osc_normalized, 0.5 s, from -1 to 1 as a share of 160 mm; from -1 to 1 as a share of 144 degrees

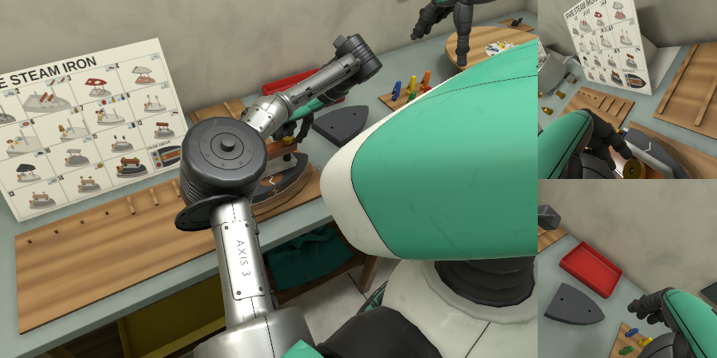R 381 -416 303, 0 0 -100, 98 -20 0, 96, tips 15 -12 123, 21 106 124, 4 106 125, -13 107 122, -28 104 102. L 499 -139 150, 4 4 -100, -69 -72 -5, 19, tips 15 -23 125, 15 -70 125, 7 -43 74, -9 -40 65, -21 -39 59. Base. Camera 73 240 655, 53 -40 -75, -63 -78 -2

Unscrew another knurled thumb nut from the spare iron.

[0.000, 0.000, 0.000, 0.000, 0.000, 0.000, -1.00, 0.000, 0.000, 0.000, 0.000, 0.000, 0.000, 0.000, 0.000, 0.000, 0.000, 0.000, 0.000, 0.000, 0.000, 0.000, 0.007, -0.001, 0.009, 0.002, 0.000, -0.428, 0.62, 0.000, 0.000, 0.000, 0.000, 0.000, 0.000, 0.000, 0.000, 0.000, 0.000, 0.000, 0.011, 0.000, 0.000, 0.000, 0.000, 0.000, 0.000]
